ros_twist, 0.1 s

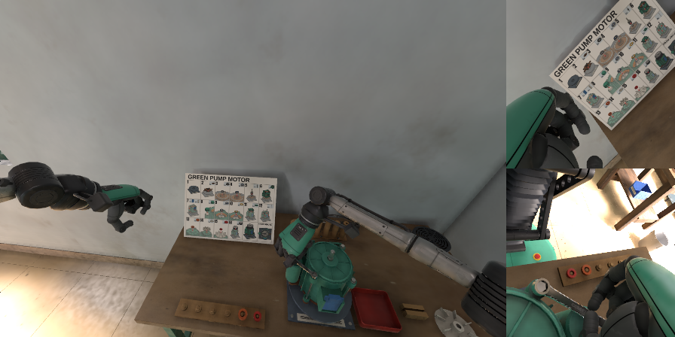R 420 -85 210, 7 -7 -99, -67 74 -11, 0, tips 19 39 104, 18 57 109, 6 45 63, -12 47 112, -27 73 109. L 388 349 371, 0 0 -100, -98 21 0, 15, tips 17 -26 106, 18 -68 108, 6 -44 74, -10 -40 66, -21 -39 59. Base. Camera 89 10 755, 83 9 -55, 11 -99 0

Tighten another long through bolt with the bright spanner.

right_twist: {linear: {x: -0.004, y: -0.001, z: 0.014}, angular: {x: 0.00, y: 0.00, z: 0.00}}
right_gripper: {position: 0.000}
right_thumb: {thumb_x: 0.000, thumb_y: 0.000, thumb_z: 0.000}
right_index: {index_x: 0.000, index_y: 0.000, index_z: 0.000}
right_middle: {middle_x: 0.000, middle_y: 0.000, middle_z: 0.000}
right_ring: {ring_x: 0.000, ring_y: 0.000, ring_z: 0.000}
right_little: {little_x: 0.000, little_y: 0.000, little_z: 0.000}
left_twist: {linear: {x: 0.000, y: 0.000, z: 0.000}, angular: {x: 0.00, y: 0.00, z: 0.00}}
left_gripper: {position: 0.015}
left_thumb: {thumb_x: 0.000, thumb_y: 0.000, thumb_z: 0.000}
left_index: {index_x: 0.000, index_y: 0.000, index_z: 0.000}
left_middle: {middle_x: 0.000, middle_y: 0.000, middle_z: 0.000}
left_ring: {ring_x: 0.000, ring_y: 0.000, ring_z: 0.000}
left_little: {little_x: 0.000, little_y: 0.000, little_z: 0.000}
cmd_vel: {linear: {x: 0.000, y: 0.000}, angular: {z: 0.00}}
